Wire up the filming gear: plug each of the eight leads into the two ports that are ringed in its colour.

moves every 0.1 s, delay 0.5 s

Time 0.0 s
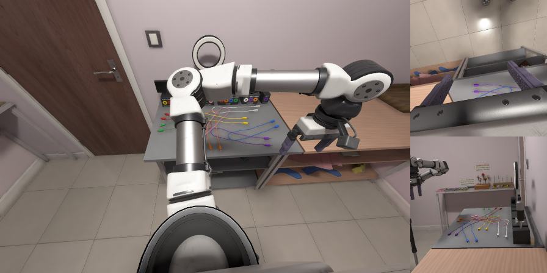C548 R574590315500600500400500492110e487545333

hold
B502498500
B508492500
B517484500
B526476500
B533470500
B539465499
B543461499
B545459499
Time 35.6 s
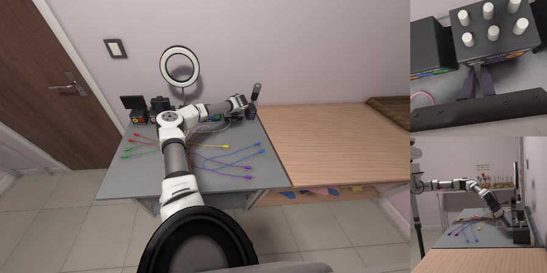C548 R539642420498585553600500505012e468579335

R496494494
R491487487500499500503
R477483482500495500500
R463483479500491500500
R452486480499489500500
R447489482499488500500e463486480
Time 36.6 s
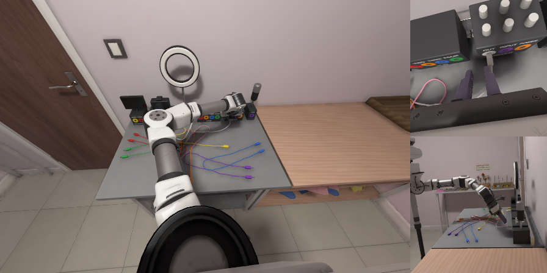C548 R530636413494585553599500511023e459575332

R443499489500487500500
R443499489500486500500
R443500490500486501500
R444501490499487500500
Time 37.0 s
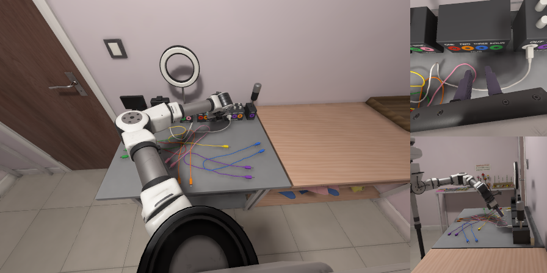C548 R508632406485585551596499528026e444571323

R444502490499488500500
R443502491500487500500
R443503491500487501500
R443504492500487500500
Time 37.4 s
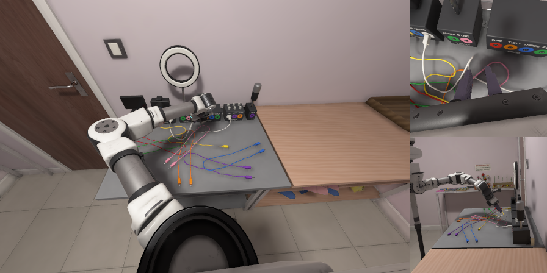C548 R485631402476585548589499546026e432570313

R443504492500487500500
R443505492500487500500
R444506492500487501500
R444507493500487501500
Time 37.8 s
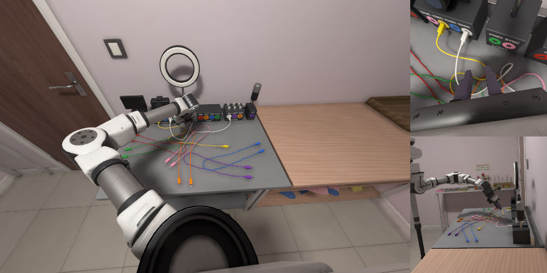C548 R462632398468585542579499561026e424569304

R445507493500487500500
R446508494500488500500
R453509495500489500500
R460509496500491501500
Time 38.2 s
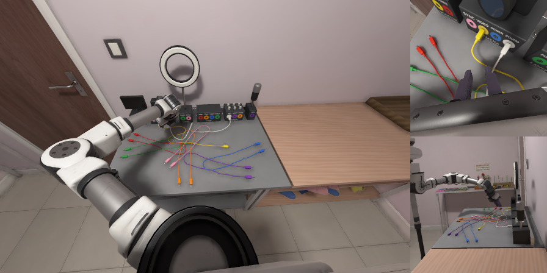C548 R438633396461585535566499575026e418571296

R470509497500493501500
R478508498500495500500
R487507499500497500500
R492506500500498500500
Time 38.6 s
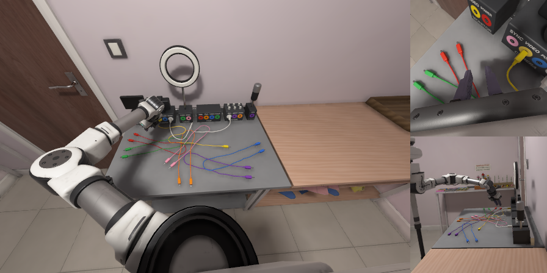C548 R413637393455585527550500586026e415573291

R496504501
hold
hold
R500500500
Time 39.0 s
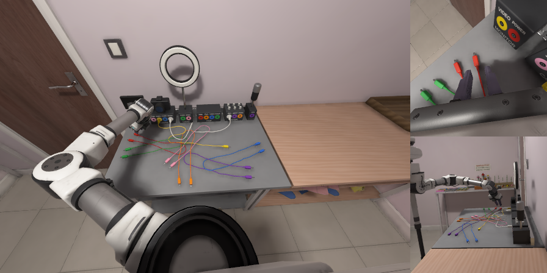C548 R402640392452585522542500591026e415575291

hold
hold
R497505501500499500500
R493511503
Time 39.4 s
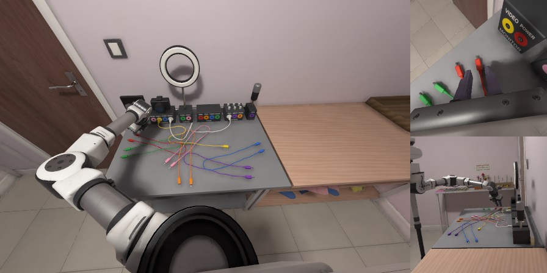C548 R400642392452585522541500591026e415576291

R492516503500498500500
R492517503500498500500
R495514503
R496510502
R498505500
hold
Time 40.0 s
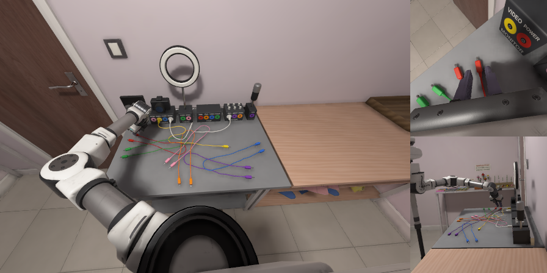C548 R398645393452585521540500592026e415578292

hold
R500500500500500500474
hold
hold
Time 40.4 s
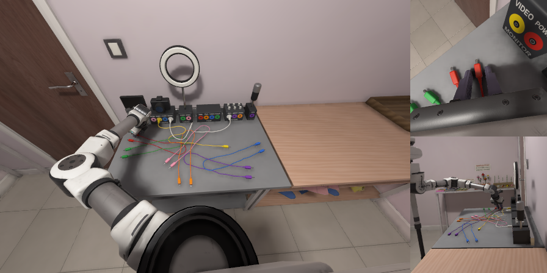C548 R396650394451585520538500592026e417581294

hold
hold
hold
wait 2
R502491500
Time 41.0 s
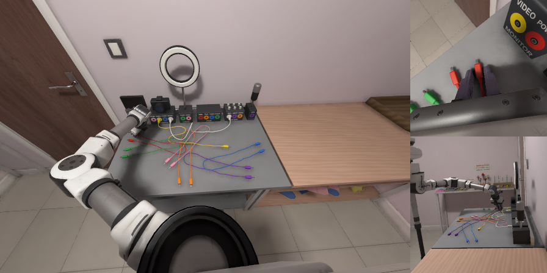C548 R396650394451585520538500592015e417581294

R505479500500502500500
R512465500500507500500
R519457501500512500500
R530457503500515500500
R538461504500515500500
R546468506500516500500
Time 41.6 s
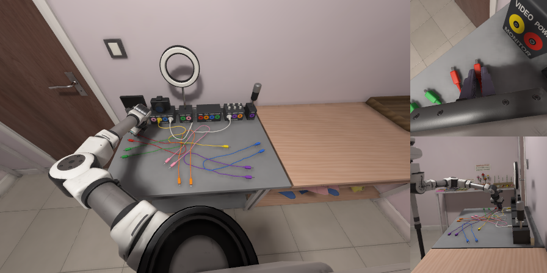C548 R396648394451585521539500592012e417581293

R549474507500516500500
R552481508500516499500e504485504
R554486508500516499500e506489509
R556490509500516500500
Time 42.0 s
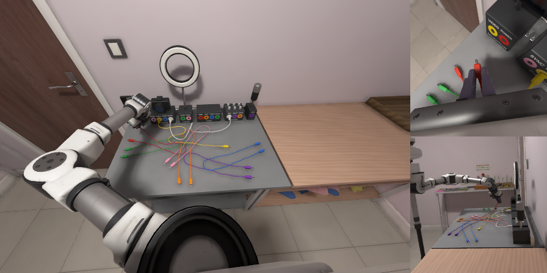C548 R406631394455585529554500584012e414572290

R557494510500516500500
R556498510500515500500
R556501510500515499500
R557505511500516499500
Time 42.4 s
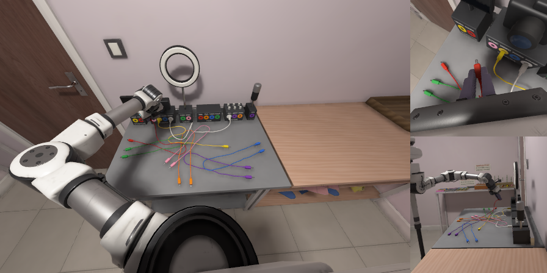C548 R426621397463585538571500570012e415565289

R556508512500516500500
R555512512500516500500
R553516513500516500500
R550521514500516500500
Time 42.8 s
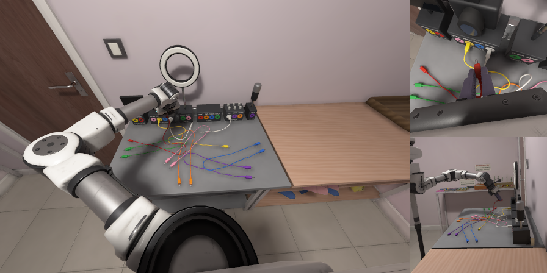C548 R449619400472585545585500553012e418563295

R546525515500515500500
R538527514500514500500
R527527513500511500500
R517523511500508499500
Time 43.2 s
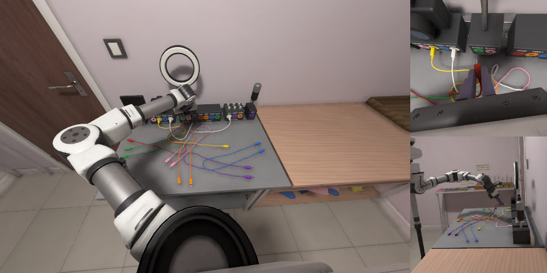C548 R472623404483585550595500532012e424565304

R509519508500506499500
R504514505
R501510503
R500505502
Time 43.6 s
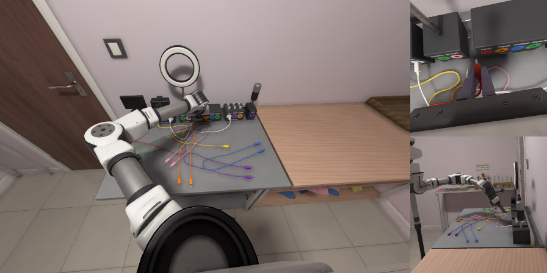C548 R489633410493585552599500512012e431571313

hold
R500501501
hold
R500500500
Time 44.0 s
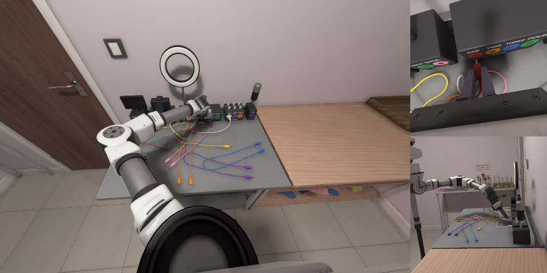C548 R493641413498585552600499505012e434577316

hold
hold
hold
R500500502
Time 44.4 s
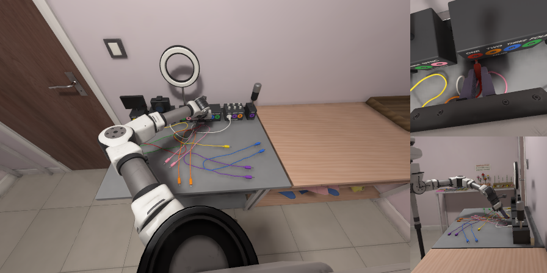C548 R493642414498585553600499505012e435577316

R500500504
R500500505
R500500506
R500500508
R500500510
R499501511501500501500
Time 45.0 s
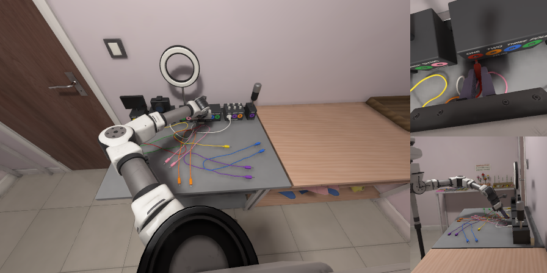C548 R493641414498585553600499505012e435577316

R499501512
R499501509
hold
hold
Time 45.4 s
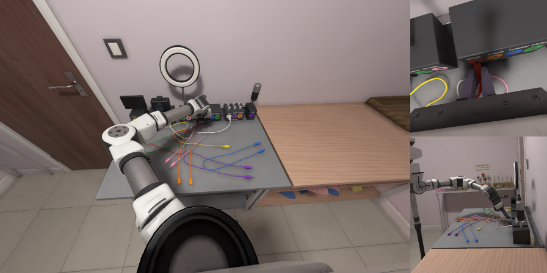C548 R493642417498585552600499505012e436578317

R500500504
R500500499
R500499498
hold
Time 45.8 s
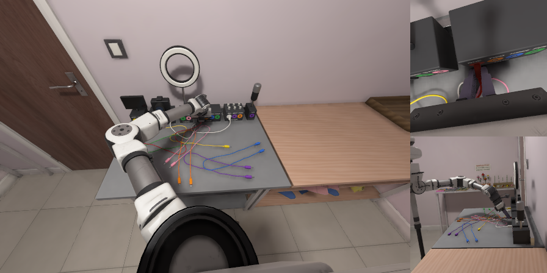C547 R493642418497586552600500505012e438578319

hold
R501499499500500500511
hold
hold
hold
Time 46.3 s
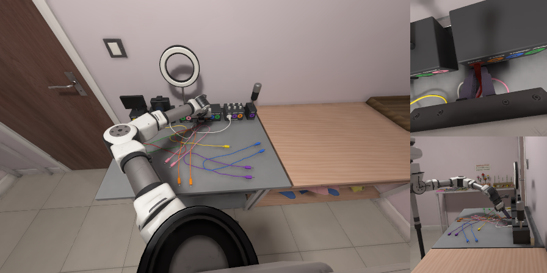C548 R493642417497585553600500505012e437578318

R499499499
R496493493
R492486486500498500500
R480481478500492500500
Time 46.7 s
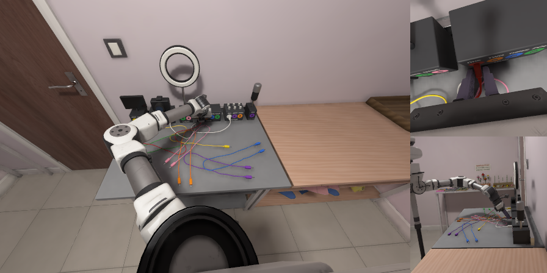C548 R493641417497585553600500505023e437578318

R467481473500486500503
R457485473500482499500
R453489475500481499500e480487476
R450493478499480500500
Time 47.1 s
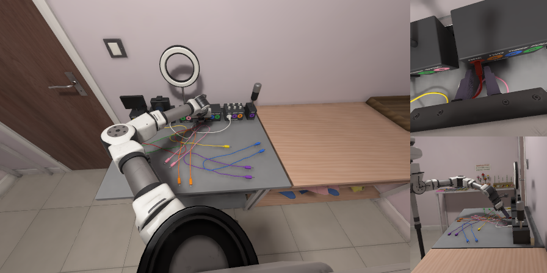C548 R492640415497585553600500505023e436577317

R449496479499479500500
R448498480500479500500
R448499481500480500500
R448500482500480501500
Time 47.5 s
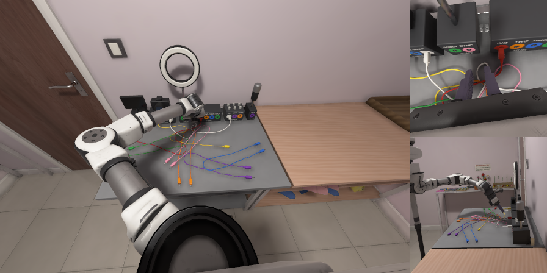C548 R478633405487585552597499525023e427572309

R448502483499480501500
R447503484499480500500
R447505484500480500500
R448506485500479500500
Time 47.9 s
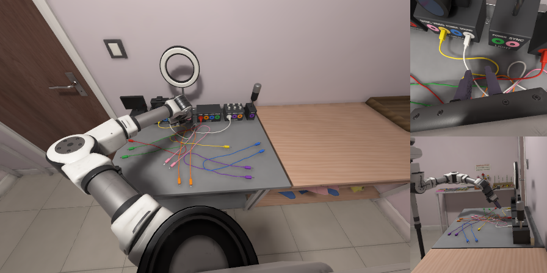C548 R457632397473585546585499552026e420570299

R448507485500479500500
R448508486500480500500
R449509486500480501500
R454510488500482501500
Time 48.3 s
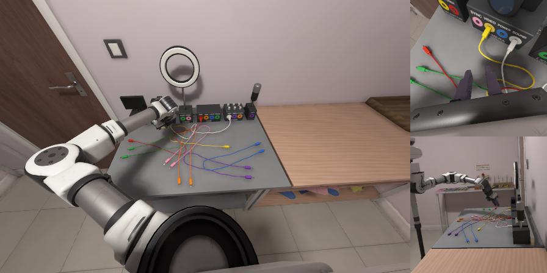C548 R436632391461585536568500574026e416569292

R461511491500485500500
R470511493500488500500
R478509495500491500500
R486508497500494500500
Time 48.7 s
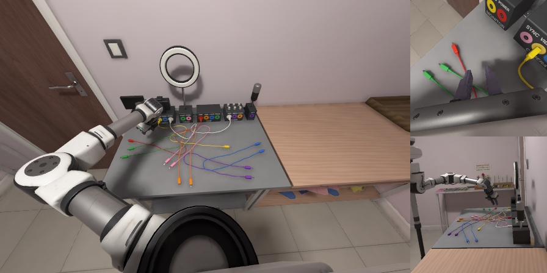C548 R414635385453585523544499590026e413571287

R492507499
R496505500500499501500
hold
hold
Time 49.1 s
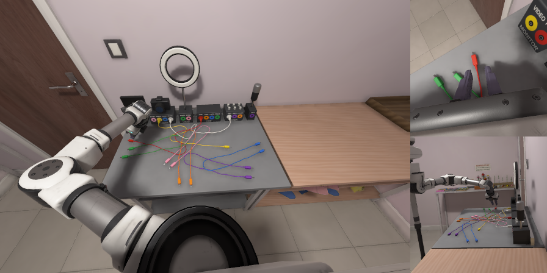C548 R399640382449585513524500597026e413574286

hold
R497505501
R493511501
R491516501500501499500
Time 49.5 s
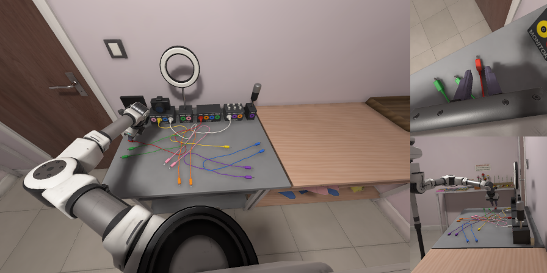C548 R396642381448585511520500598026e413576287

R492517501
R494514501500501500500
R497511501
hold
R500502500
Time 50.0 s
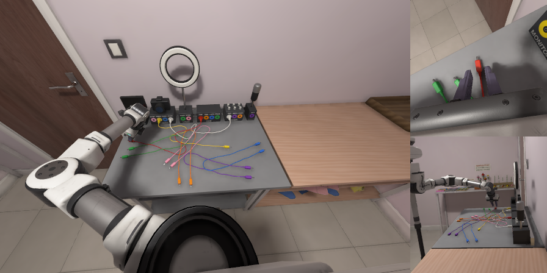C548 R395644382448585511520500598026e413577287

hold
R500500500500500500474
hold
hold
